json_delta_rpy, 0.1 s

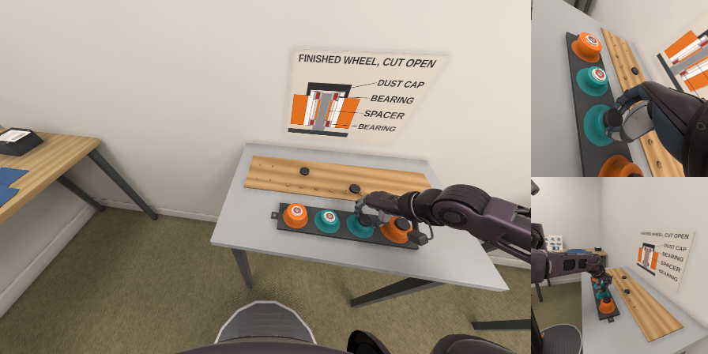R 370 -280 915, 0 0 -100, 82 58 0, 30, tips 13 16 104, 20 58 105, 5 58 105, -9 36 47, -18 36 43. Base. Camera 128 -3 1362, 66 1 -75, 1 -100 0

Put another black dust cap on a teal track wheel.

{"arm": {"grip": 0.18, "thumb": {"thumb_x": 0.3, "thumb_y": -2.8, "thumb_z": 0.7}, "index": {"index_x": -0.3, "index_y": 2.1, "index_z": 0.4}, "middle": {"middle_x": 0.3, "middle_y": 1.6, "middle_z": 0.7}}}
